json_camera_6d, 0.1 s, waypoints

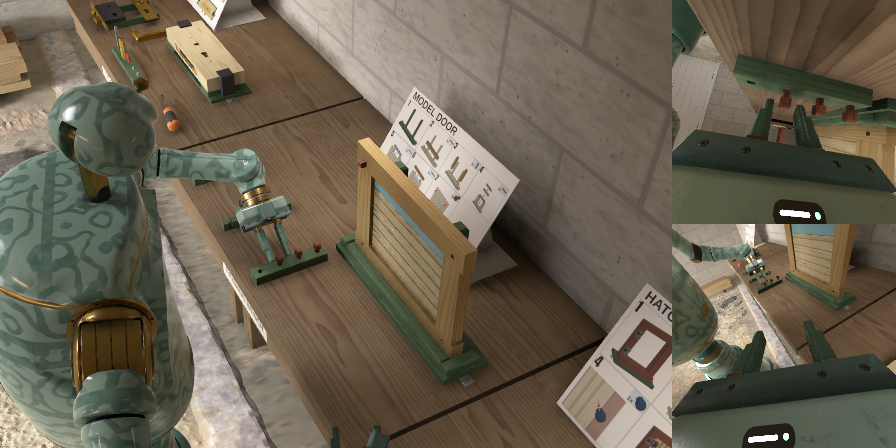R 32 326 1276, -6 -35 93, 100 -3 5, 54. L -129 67 1871, 37 92 -9, 87 -31 37, 29. Base. Camera 1323, 0 -76 -65
{"right": {"position": [0.032, 0.326, 1.276], "rotation": [-0.014, -0.936, -0.352, 0.998, -0.034, 0.051], "gripper": 0.054}, "left": {"position": [-0.129, 0.067, 1.871], "rotation": [-0.316, 0.220, 0.923, 0.873, -0.314, 0.374], "gripper": 0.029}, "base": [0.000, 0.000, 0.000]}

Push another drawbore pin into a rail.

{"right": {"position": [0.031, 0.326, 1.276], "rotation": [-0.027, -0.932, -0.362, 0.998, -0.046, 0.046], "gripper": 0.054}, "left": {"position": [-0.129, 0.070, 1.871], "rotation": [-0.313, 0.211, 0.926, 0.873, -0.321, 0.368], "gripper": 0.000}, "base": [0.000, 0.000, 0.000]}
